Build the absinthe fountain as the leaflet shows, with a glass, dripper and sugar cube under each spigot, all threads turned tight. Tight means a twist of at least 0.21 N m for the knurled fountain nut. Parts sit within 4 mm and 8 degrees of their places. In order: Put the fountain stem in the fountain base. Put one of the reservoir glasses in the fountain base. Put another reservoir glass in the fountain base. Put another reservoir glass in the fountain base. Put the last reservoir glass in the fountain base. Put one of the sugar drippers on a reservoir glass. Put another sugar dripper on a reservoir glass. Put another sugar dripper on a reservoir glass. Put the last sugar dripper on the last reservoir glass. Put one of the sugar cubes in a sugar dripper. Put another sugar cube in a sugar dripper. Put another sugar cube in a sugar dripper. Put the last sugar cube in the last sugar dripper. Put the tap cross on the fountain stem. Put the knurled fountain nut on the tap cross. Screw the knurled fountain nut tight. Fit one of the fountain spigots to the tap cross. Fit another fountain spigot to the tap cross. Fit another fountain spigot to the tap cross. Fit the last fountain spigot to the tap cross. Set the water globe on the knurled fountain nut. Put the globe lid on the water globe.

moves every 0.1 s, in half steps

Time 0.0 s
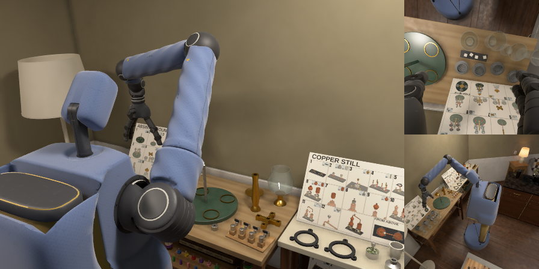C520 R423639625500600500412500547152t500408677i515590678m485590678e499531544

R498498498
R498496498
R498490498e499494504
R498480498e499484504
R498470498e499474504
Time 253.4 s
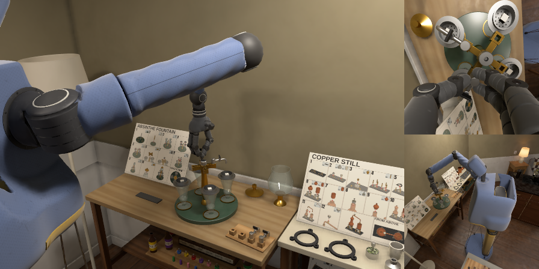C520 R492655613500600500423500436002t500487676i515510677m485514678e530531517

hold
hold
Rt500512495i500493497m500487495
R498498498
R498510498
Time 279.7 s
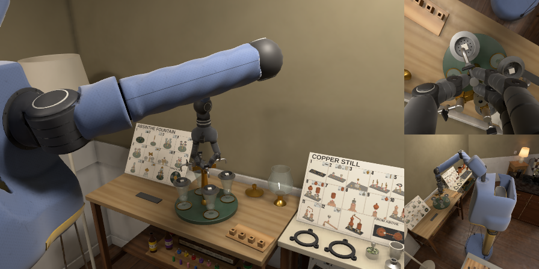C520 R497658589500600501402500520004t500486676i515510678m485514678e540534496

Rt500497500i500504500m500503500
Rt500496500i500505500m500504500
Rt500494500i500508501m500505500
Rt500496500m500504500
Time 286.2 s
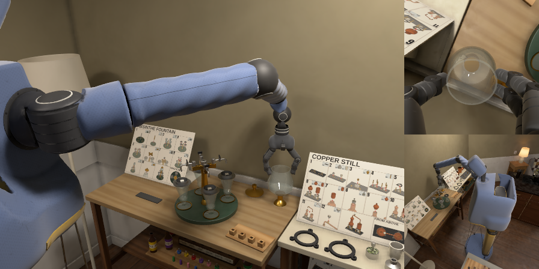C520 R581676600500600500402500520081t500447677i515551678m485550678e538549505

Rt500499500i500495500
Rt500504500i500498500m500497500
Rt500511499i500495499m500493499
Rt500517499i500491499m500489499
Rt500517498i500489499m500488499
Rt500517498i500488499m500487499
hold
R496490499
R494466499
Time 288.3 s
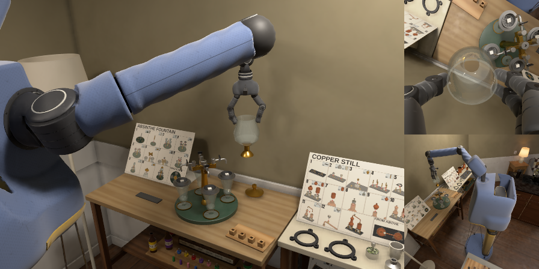C520 R541613609501600501402501520078t500449677i515549678m485549678e535518500

R393424501e467424511
R383440491e460406505
R375456482e461412498
R376476472e477450496
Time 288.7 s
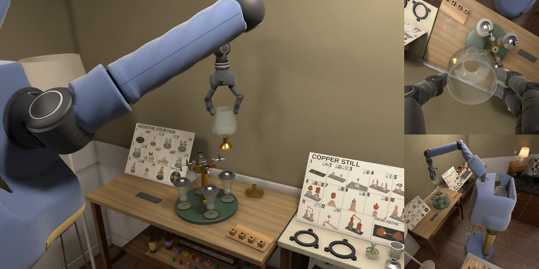C520 R516603607501600500402501520078t500449677i515549678m485549678e528500499

R381492467e493482495
R396506469
R413512476
R439520484
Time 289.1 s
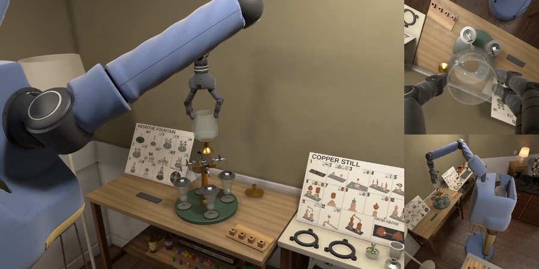C520 R496605602501600500402501520078t500449677i515549678m485549678e527497498

R462524492
R483516495e503512506
Re502506502
hold
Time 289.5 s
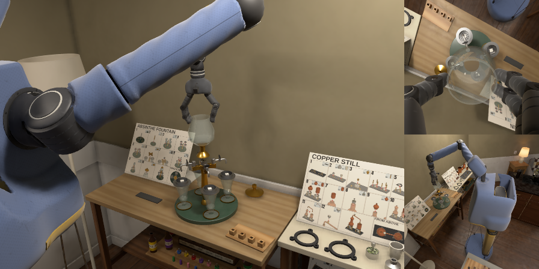C520 R493609601500600500402500520078t500449677i515549678m485549678e527499499

hold
R496514499502500502500
R498530500
R500534500
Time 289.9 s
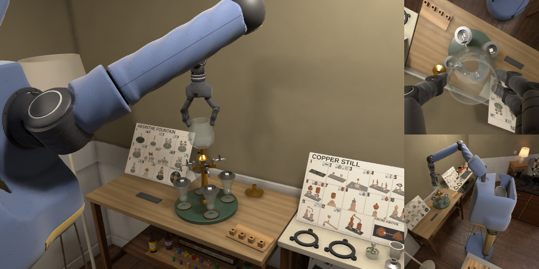C520 R493613601500600501402499520078t500449677i515549678m485549678e528501499

R498526500e505516505
R495522497e505514503
R495516497502500500500e505514503
R495506497
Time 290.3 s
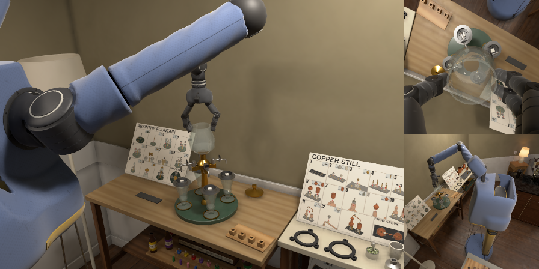C520 R494620601500600501402499520078t500449677i515549678m485549678e529504500

hold
hold
hold
R498498500t500508499i500494499m500493499
Rt500499500i500499500m500499500
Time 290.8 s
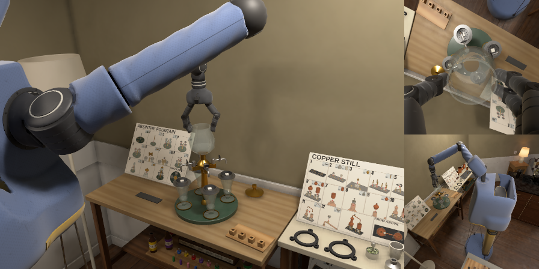C520 R494620601500600501402499520078t500449677i515549678m485549678e529504500

Rt500498500i500502500m500502500
Rt500497500i500503500m500503500
Rt500497500i500504500m500504500
Rt500494500i500507500m500507500
Rt500495500
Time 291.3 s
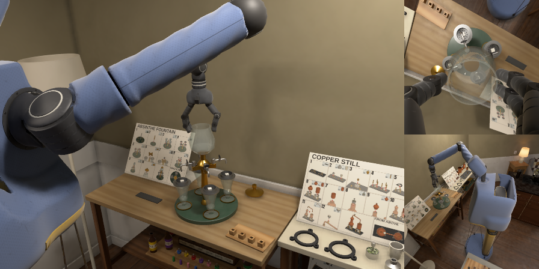C520 R494620601499600501402499520085t500445677i515553678m485552678e529504500

R496496499t500497500
hold
hold
R495486497
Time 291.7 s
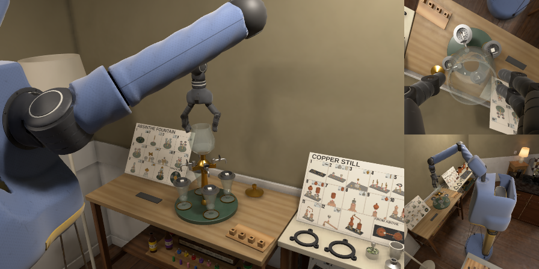C520 R494620601499600501402499520094t500441677i515558678m485557678e529504500

R496470499
R496458499498500498500
R496456499
R496468499
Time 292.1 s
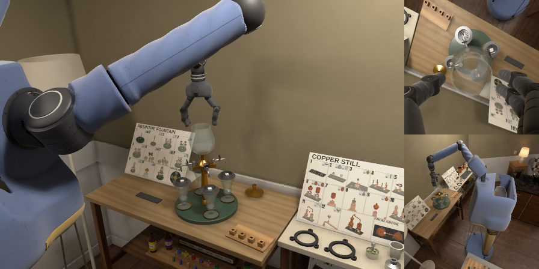C520 R494612601500600501402500520094t500441677i515558678m485558678e528501500

R498484498
hold
hold
hold
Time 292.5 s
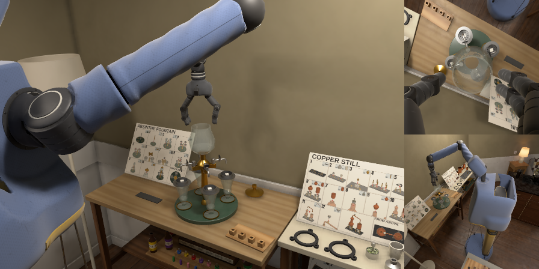C520 R494611601500600500402500520094t500441677i515558678m485558678e528500500

R512484512500510500500t500509500i500492500m500492500e493494509
R531474531500520500500t500513500i500489500m500488500
R555476554500528500500i500489500
R574492569500534498500t500511500i500488500m500488500
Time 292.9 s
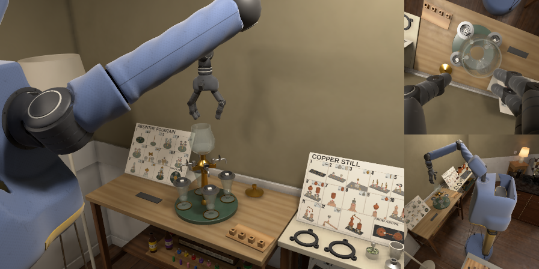C520 R501608608499600500405500532074t500452677i515549678m485548678e526499503

R587516571500536498500t500511500i500488500m500488500e484524553
R589542562500534498500t500511500i500488500m500488500e488536553
R582566543502530498500t500512500i500488500m500488500e499552543
R574584528502528498500t500512500i500487500m500487500e506562536
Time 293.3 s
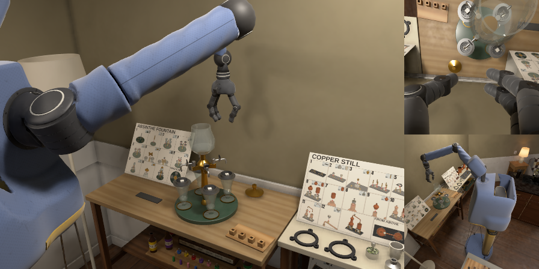C520 R522618622499600499418500557045t500466677i515534678m485533678e523506513

R565598516502524498500t500502499i500498499m500498499e511568529
R560604508504522497500t500507498i500494498m500494498e513572528
R556610505504520497500t500501500i500499500m500499500
R553610501502518498500t500507499i500494499m500494499
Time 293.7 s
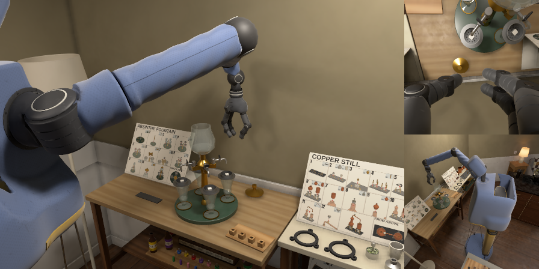C520 R535641624499600499428500569033t500472676i515528678m485528677e526520518

R550612498502516498500t500510498i500491499m500492499
R548614498502516498500t500501501i500498501m500498501e506578521
R546616496502516498500t500501500i500499500m500499500e502576522
R542612499504516497500t500496502i500502501m500502501
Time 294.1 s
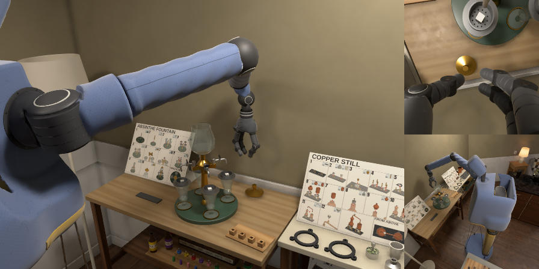C520 R546666625499600499436500577025t500476676i515524678m485524678e527535523

R542612497502516498500
R538608496502516498500
R526594498502516498500e497590519
R518580497504514497500e494584515
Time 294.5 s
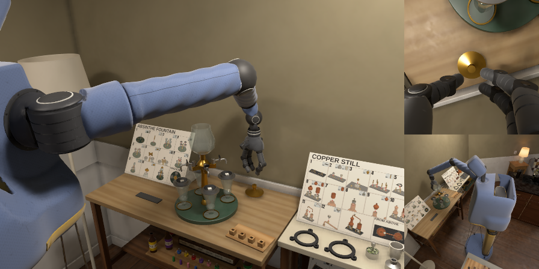C520 R553686625499600499445500584027t500474677i515525678m485524678e526552527

R508560497502508498500
R501542496502506498500
R495526497
hold
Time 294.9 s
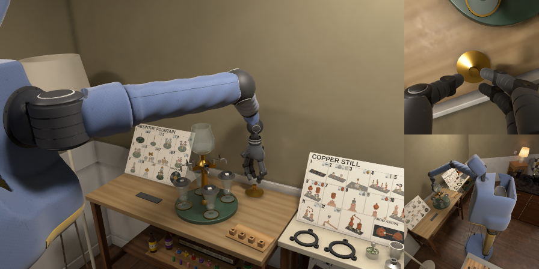C520 R555696624500600500449501586027t500474677i515525678m485524678e525560529

hold
hold
R493512497
R491530495
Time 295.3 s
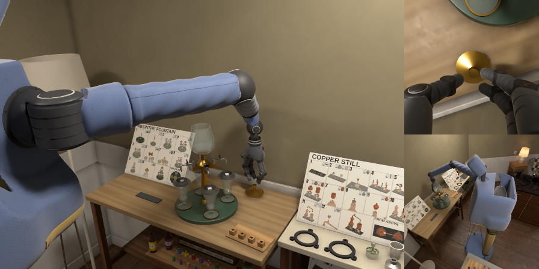C520 R555698624500600500449500586027t500474677i515525678m485524678e525561528

R491538495
R495534497
R496524499
R497516496
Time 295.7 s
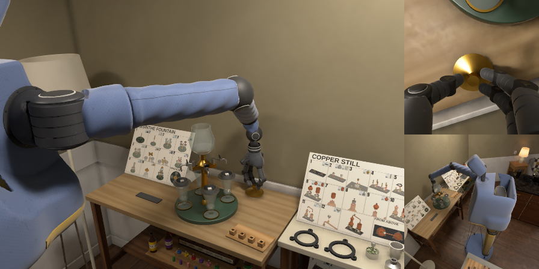C520 R554706624500600500449501586027t500474677i515525678m485524678e524566530

R498506498
hold
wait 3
Rt500504500i500496500m500496500
Rt500505500i500495500
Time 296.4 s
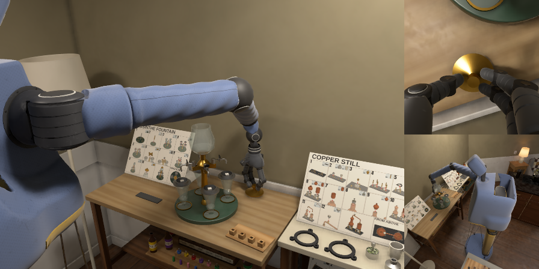C520 R554707624500600500449500586027t500474677i515525678m485524678e524567530

Rt500505500m500496500
Rt500505500i500495500m500496500
Rt500505500i500495500m500496500
Rt500505500i500495500m500496500
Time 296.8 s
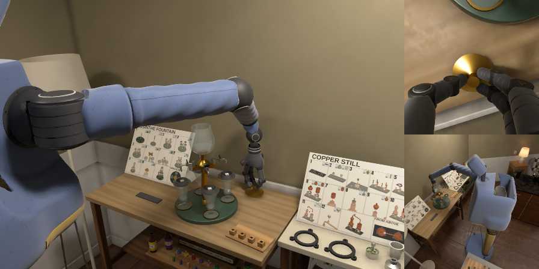C520 R554707624500600500449500586015t500481677i515518678m485519678e524567530

Rt500500499i500499500m500495500
Rt500503498i500498499m500499499
Rt500507497i500496498m500496498
Rt500510497i500494498m500495498
Rt500507498i500496499m500496499
hold
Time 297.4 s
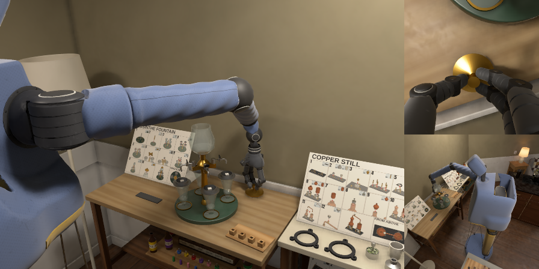C520 R554707624500600500449500586012t500483676i515517678m485518678e524567530

R495490497m500495498
R495466497
R495436497
R492406491500500502500t500507498i500495498e510446486
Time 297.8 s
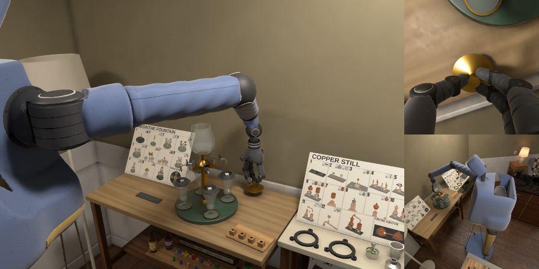C520 R554701624501600500449500586012t500483676i515517678m485518678e526563528

R485384484t500507497i500494498m500494498
R479372481t500508497
R474368478i500493498m500493498
R471372474498500500500t500508497e513434467
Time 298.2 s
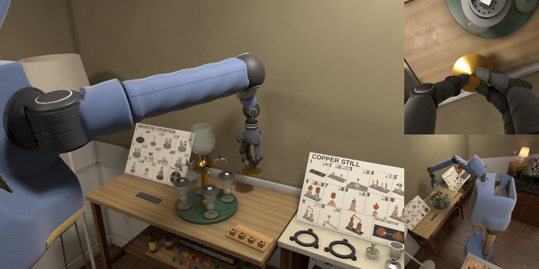C520 R550675620500600501449499586011t500483676i515517678m485518678e532547518

R471374472e509436470
R469372471i500494497e507436468
R467372471e505440469
R465374469e501442471
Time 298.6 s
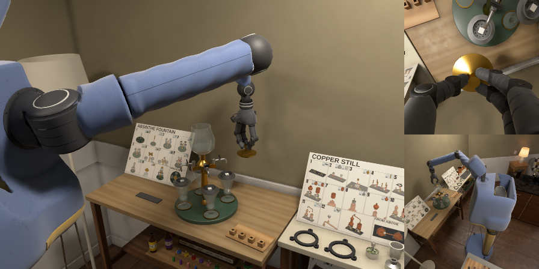C520 R544646614501600501449499586011t500483676i515516678m485518678e535532508

R465376469e500446474
R463376470e498448474
R457376471e496450476
R450378470e492448479
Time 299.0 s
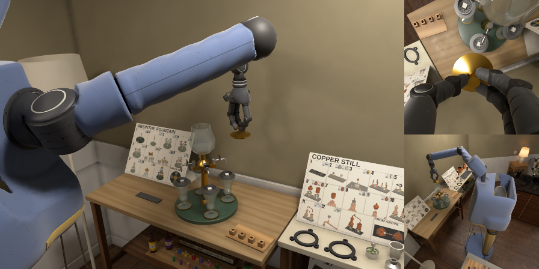C520 R536620608501600501449499586011t500483676i515516677m485518678e535519499

R445382471e487442484
R431388473e480432487
R417400477e472424492
R398430484e460412503
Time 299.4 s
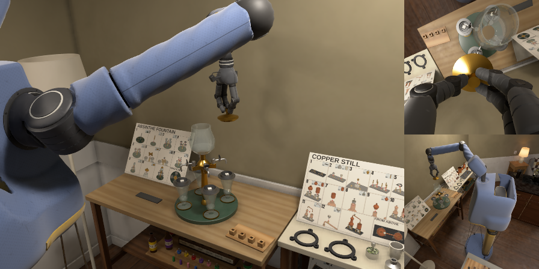C520 R521598602501600501449499586011t500483676i515516677m485518678e532505493

R385462493e454416514
R392490497e467452522
R411510498e485492523
R443526499e499512518
